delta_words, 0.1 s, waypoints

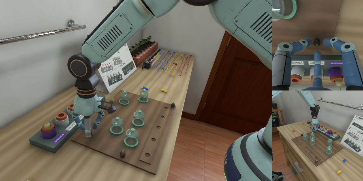R -126 437 456, 1 100 0, -74 1 -67, 31, tips 0 -24 147, 20 12 147, -21 12 146. Base. Camera 481, 5 49 87, 99 -11 0

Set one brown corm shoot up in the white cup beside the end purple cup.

R down 17 tipaway 0 open 1t500500500i501500500m499500500 B500500500
